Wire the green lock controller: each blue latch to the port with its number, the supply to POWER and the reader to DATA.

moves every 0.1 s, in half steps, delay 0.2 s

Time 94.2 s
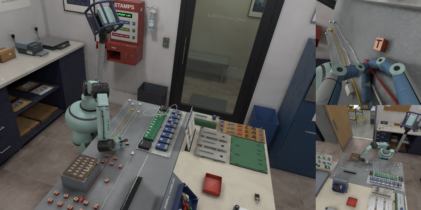C531 R459781569524556579484583446005t500495642i512502646m487502645e427686580

R500462500
R500458500
R500460500
R500476500
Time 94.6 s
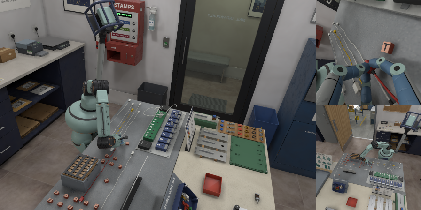C531 R459775569524556579484583446005t500495642i512503646m487502645e426682582

hold
R500500500
hold
R500500503
R506498513
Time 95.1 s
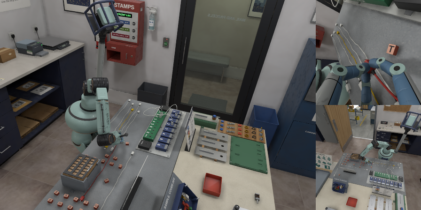C531 R458770569524556579484583446005t500495642i512503646m487502645e425679583

R513496531
R522490557
R528486581
R534482597
